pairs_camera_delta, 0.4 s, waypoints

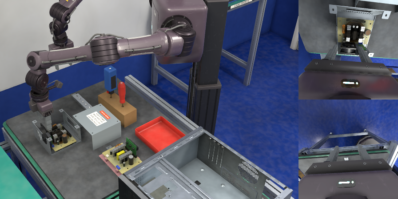R -419 -170 1987, -2 80 61, 79 -36 50, 61. L -425 89 1648, -2 79 61, 62 49 -61, 66. Base. Camera 1183, 2 -79 -61

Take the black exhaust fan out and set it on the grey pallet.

R: position x=+0 y=+0 z=+0 | L: position x=+0 y=+26 z=+21 | base forward=+0 left=+0 turn_left=+0.0
